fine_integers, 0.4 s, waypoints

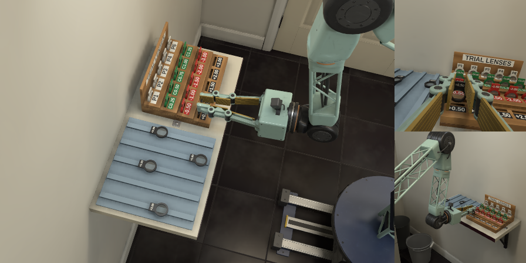R 862 56 76, 99 -1 -14, -1 -100 0, 22. Base. Camera 784 750 1146, 7 -48 -87, -97 -24 6
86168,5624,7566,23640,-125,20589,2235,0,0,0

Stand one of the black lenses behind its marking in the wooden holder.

86226,5631,7166,23651,-106,20584,1279,8,0,-3
